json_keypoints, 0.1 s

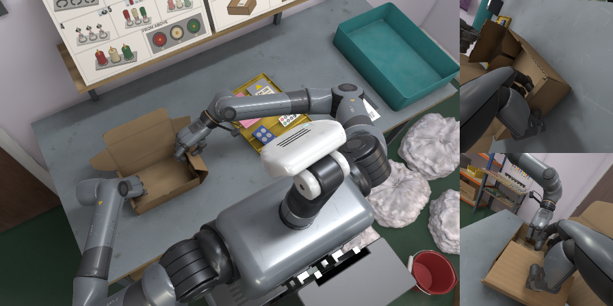R 444 66 118, -12 34 -93, 2 94 34, 14, tips 18 25 108, 26 67 109, 6 44 75, -13 40 67. L 448 278 34, 27 13 -95, 5 99 15, 4, tips 18 -30 108, 25 -54 105, 6 -48 67, -14 -43 56. Base. Camera -56 227 1189, 37 -24 -90, -50 -87 3
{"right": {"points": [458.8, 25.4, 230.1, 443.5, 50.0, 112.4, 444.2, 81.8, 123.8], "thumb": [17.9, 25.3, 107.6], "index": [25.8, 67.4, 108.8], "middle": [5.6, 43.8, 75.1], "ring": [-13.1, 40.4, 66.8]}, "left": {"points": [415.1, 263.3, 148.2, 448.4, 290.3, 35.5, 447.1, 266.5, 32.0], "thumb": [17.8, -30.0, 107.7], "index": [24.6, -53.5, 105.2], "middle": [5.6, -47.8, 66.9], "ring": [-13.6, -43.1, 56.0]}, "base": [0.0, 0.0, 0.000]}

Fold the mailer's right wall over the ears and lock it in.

{"right": {"points": [454.4, 62.7, 221.3, 444.8, 84.8, 102.5, 445.6, 116.7, 113.2], "thumb": [16.8, 25.7, 107.9], "index": [25.7, 66.7, 108.7], "middle": [5.6, 43.9, 75.0], "ring": [-13.1, 40.3, 66.0]}, "left": {"points": [415.5, 262.1, 144.3, 448.4, 286.2, 31.0, 447.3, 266.5, 28.2], "thumb": [18.9, -44.0, 102.7], "index": [24.6, -51.5, 104.2], "middle": [5.6, -46.3, 65.9], "ring": [-13.6, -43.1, 56.1]}}
